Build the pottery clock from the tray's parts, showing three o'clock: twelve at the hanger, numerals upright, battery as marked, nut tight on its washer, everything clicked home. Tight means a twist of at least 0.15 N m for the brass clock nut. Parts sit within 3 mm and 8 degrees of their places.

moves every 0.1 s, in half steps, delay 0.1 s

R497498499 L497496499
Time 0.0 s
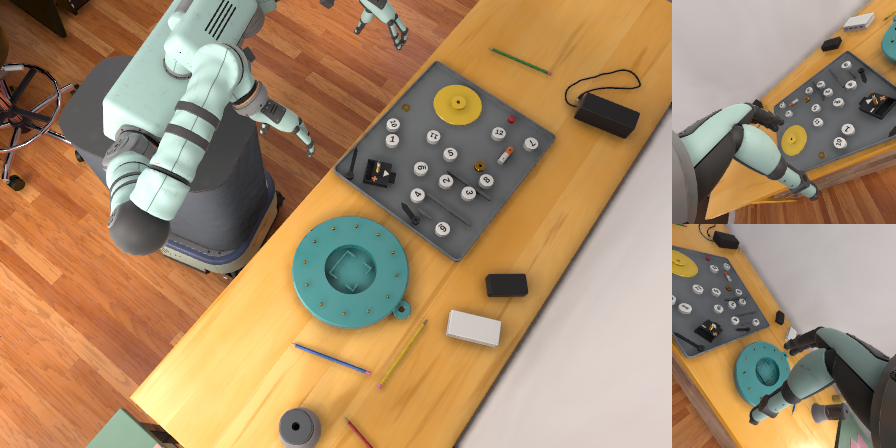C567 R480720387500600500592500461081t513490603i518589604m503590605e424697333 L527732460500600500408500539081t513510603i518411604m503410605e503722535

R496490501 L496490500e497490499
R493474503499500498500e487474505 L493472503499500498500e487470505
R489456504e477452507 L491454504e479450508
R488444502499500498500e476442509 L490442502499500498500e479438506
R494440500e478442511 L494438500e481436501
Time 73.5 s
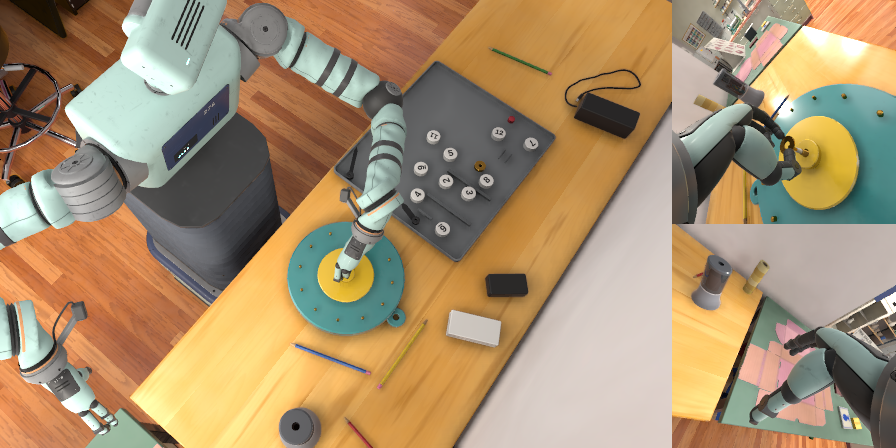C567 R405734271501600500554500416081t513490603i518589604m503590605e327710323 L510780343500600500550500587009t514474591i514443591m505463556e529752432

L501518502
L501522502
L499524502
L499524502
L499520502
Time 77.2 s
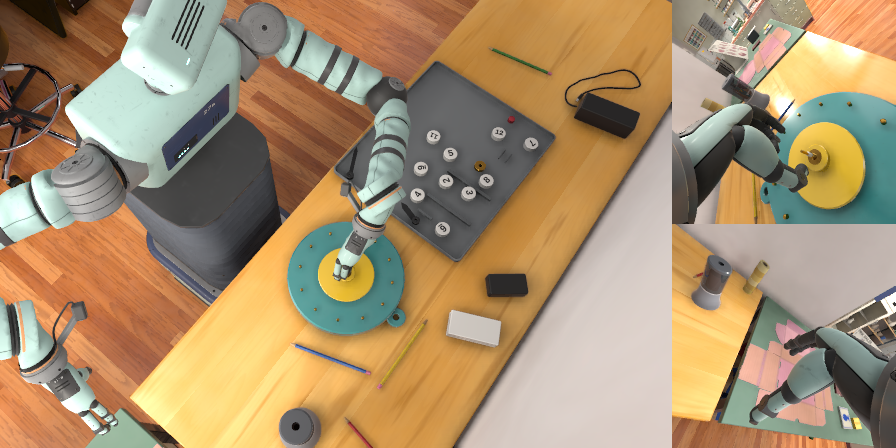C567 R405734271501600500554500416081t513490603i518589604m503590605e327710323 L510772342500600500550500587057t514500604i515417605m504444599e531747432

Li504496500m501478502
Lt499503500m501490500
hold
hold
L512498513500496500500t500495501i500505501m500507500
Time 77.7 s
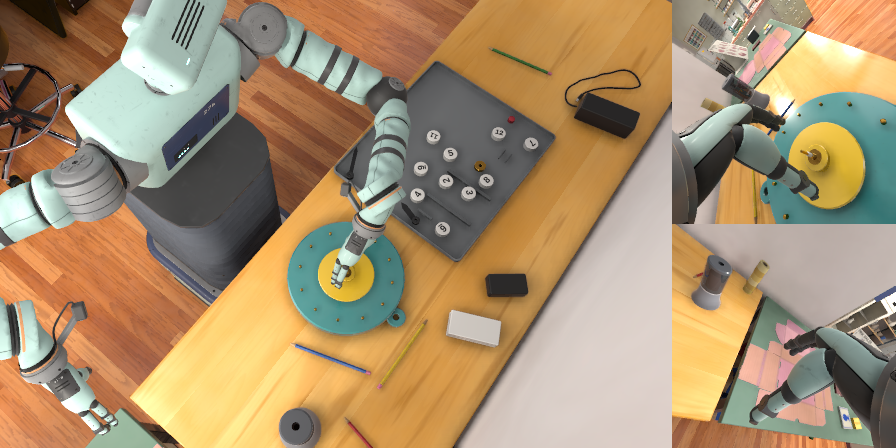C567 R405734271501600500554500416081t513490603i518589604m503590605e327710323 L510772342500600500550500587081t513510603i520412605m506411606e531747432

L528498525500488500500t500489501i500511500m500512499
L550496546500476500500t500485501i500510500m500511500e510504551
L573496567500466500500t500487500i500507499m500511500e513502575
L589496581500454500500t500489500i500507499m500512500e513496592
L596498585500444500500t500488500i500511500m500512500
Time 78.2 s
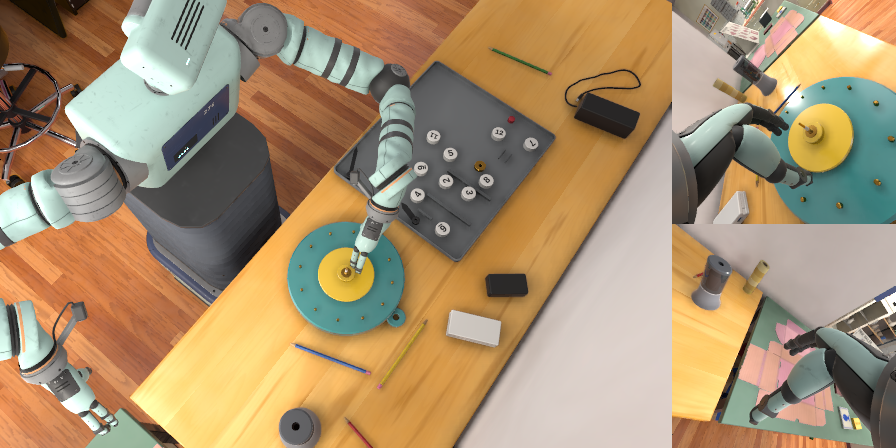C567 R405734271501600500554500416081t513490603i518589604m503590605e327710323 L523772354500600500530500595057t513495605i520425606m506425605e534747449

L599498587500440500500t500494500i500511500m500505500
L599498587500438500500t500496500i500505500m500505500
L599498587502436499500t500501500i500501500m500501500
L599496587502436499500t500496499i500502499m500503499
L599496589500436500500t500499500i500502500m500502500e488480561
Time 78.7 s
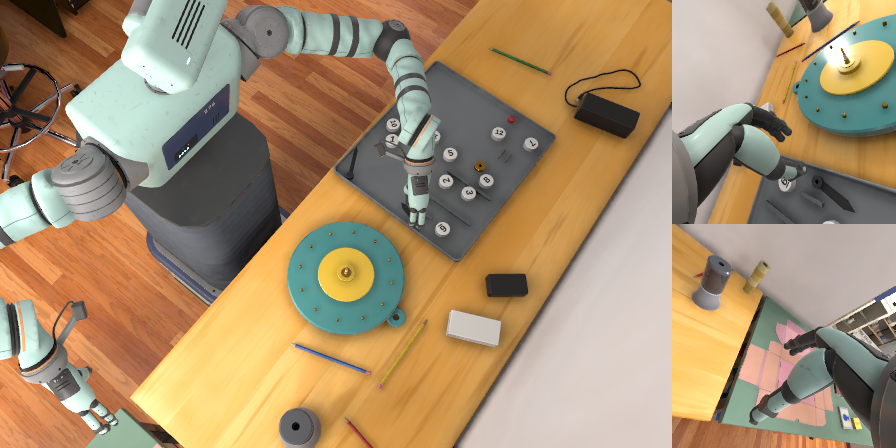C567 R405734271501600500554499416081t513490603i518589604m503590605e327710323 L551772378500600500472500596040t513487605i520435605m506435605e533740474

L597498589500436500500t500498500
L599498587501436498500t500494500i500503500m500503500
L599500587501436498500t500499500i501500500m499500500
L598512585502442499500i500499500m500499500
L593528582502450499500m500499500
